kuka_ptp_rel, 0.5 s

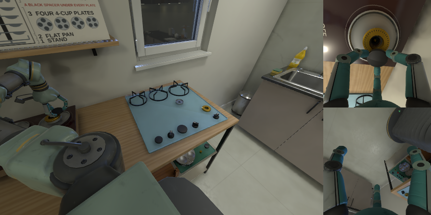R joints 123 64 -89 120 -115 139 98, 346 -318 303, 0 0 -100, 0 100 0, 142, tips 0 -82 147, 71 41 147, -71 41 147. L joints 84 130 -87 72 -125 102 35, -59 804 130, -6 15 -99, -55 82 16, 46, tips 0 32 146, 26 -15 146, -27 -15 146. Torso joints 374. Base. Head 50 40. Camera 76 67 558, 49 59 -65, 77 -64 0

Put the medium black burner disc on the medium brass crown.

R: PTP_REL {A1 -0.04, A2 -0.06, A3 -0.04, A4 -0.08, A5 -0.02, A6 -0.03, A7 -0.03}
L: PTP_REL {A1 -0.22, A2 0.32, A3 -1.55, A4 -2.86, A5 1.55, A6 -0.47, A7 -3.14}
L: GRIP(30.9)
